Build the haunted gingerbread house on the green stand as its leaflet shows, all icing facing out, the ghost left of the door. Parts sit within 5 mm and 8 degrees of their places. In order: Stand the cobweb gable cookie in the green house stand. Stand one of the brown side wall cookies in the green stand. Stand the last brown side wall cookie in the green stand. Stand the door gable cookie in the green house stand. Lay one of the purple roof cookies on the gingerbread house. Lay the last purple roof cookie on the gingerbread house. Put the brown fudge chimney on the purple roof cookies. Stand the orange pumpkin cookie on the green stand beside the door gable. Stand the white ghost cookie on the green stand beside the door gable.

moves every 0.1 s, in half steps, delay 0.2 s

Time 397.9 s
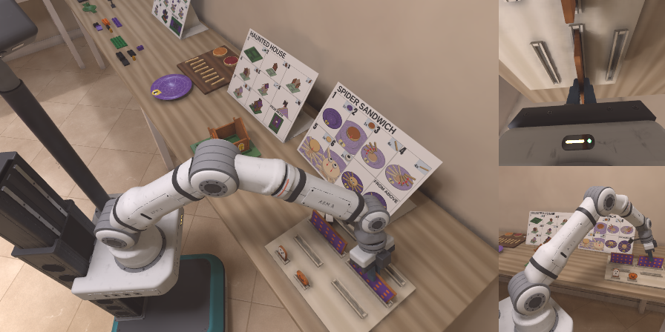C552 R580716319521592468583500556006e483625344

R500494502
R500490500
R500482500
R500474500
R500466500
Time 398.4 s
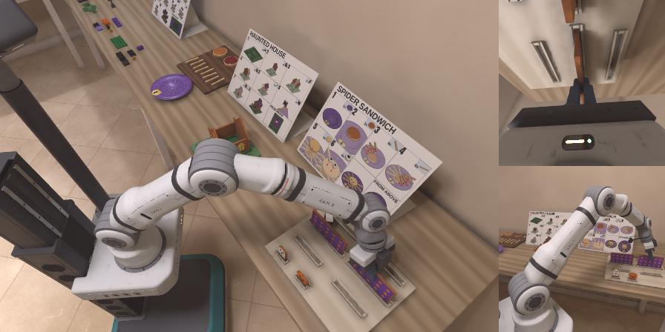C552 R580715319521592468583500556006e482624345

R500466500
R500474500
R500484500
R500492500
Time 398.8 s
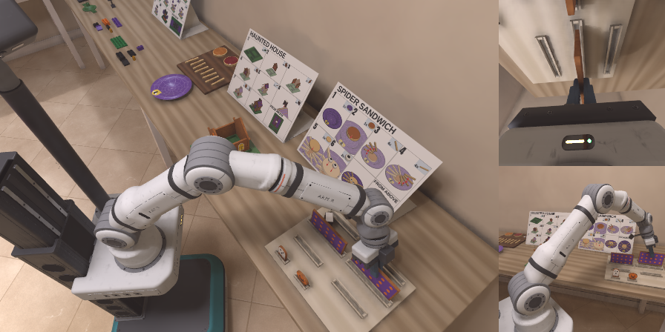C552 R580709319521592468583500556006e481622345

R498496500
hold
hold
R500488500
R497474504502500500500
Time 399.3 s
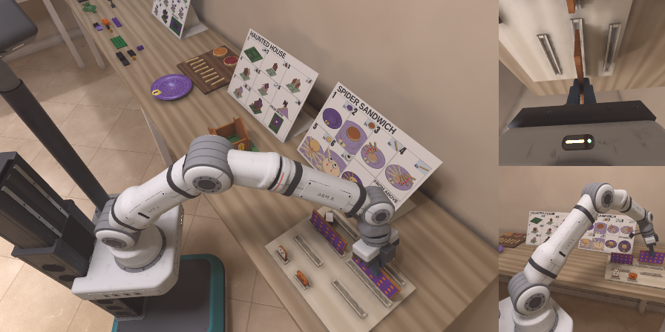C552 R580707319521592468583500556006e480622345

R492452513504502501500
R481438525506506501500
R465430547512510500500
R452432565520516500500
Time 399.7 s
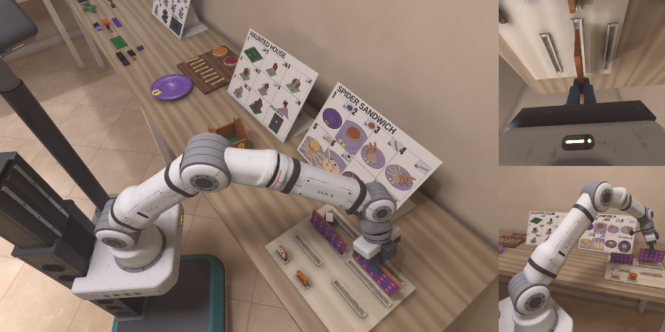C552 R578701321521593470584499555006e477618346

R441442579525522498500
R438456589527524497500
R435468594529526495500
R432472596528526493500
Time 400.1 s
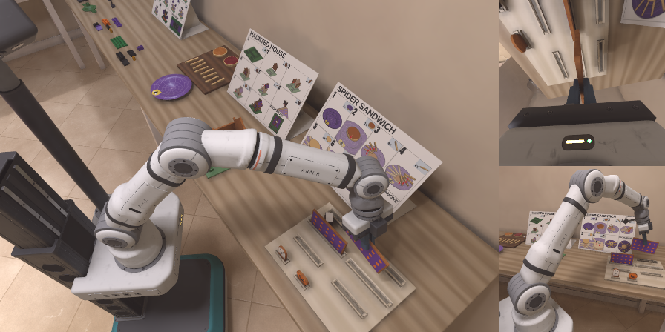C552 R570689332519596479589492545006e469611348

R432478596526526490500
R432482596526526488500
R432486596525528486500
R432486596522528488500
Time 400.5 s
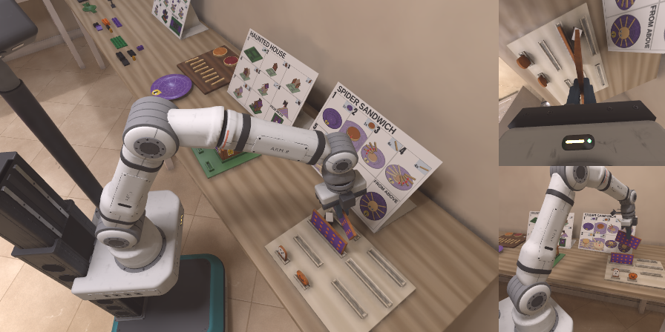C552 R556683352522597494594480526006e454601353

R432486596520526491500
R433486594519526497500
R431486593517526505500
R429486593516526511500
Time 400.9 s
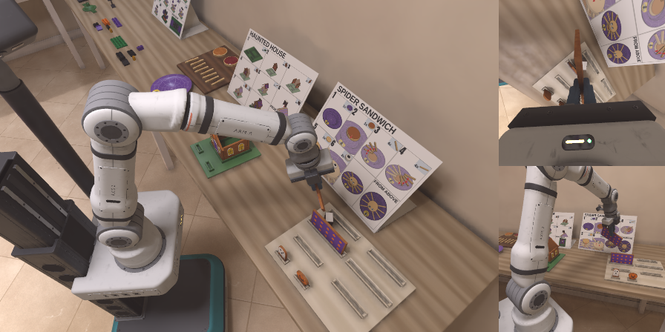C552 R541680374531595505595469500006e434594356

R429486593515526517500
R427488591516526523500
R430488587514524527500
R432488584513522531500
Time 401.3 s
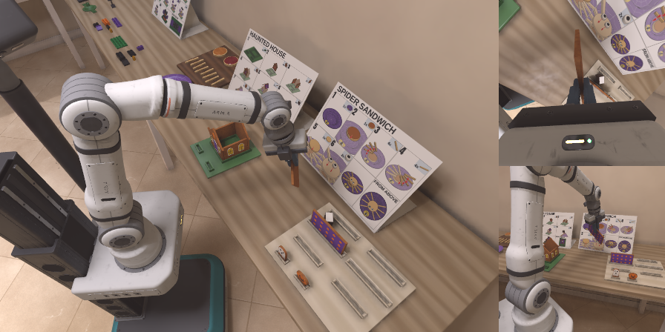C552 R528677392527596510595476481006e428592358

R435488580513522533500
R438490576510520534500
R440488575510520534500
R440488573510520534500
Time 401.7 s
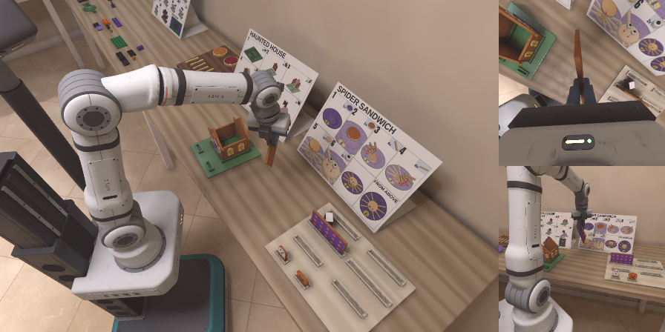C552 R513675409509598516593497464006e428593361

R441488571508518536500
R443490569508516536500
R445494568508516538500
R446496566508516538500
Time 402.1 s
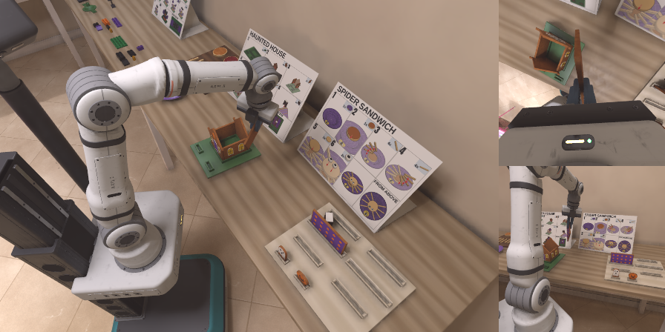C552 R500673424488597522585522452006e430594365

R448500566506516538500
R448504566506516538500
R448510564506516538500
R448518562504514537500
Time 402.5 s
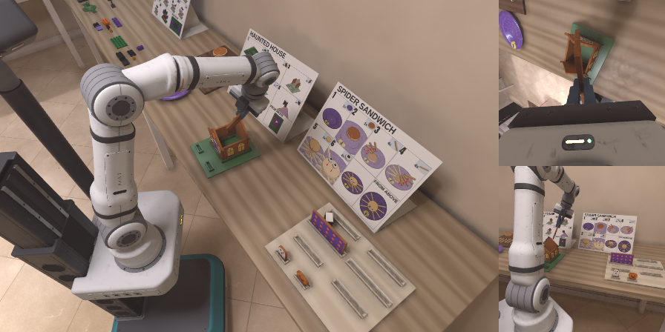C552 R489672438466590529570545444006e435596370

R451534560504514537500
R453548559504514537500
R463562548503512531500
R474570534500508522500
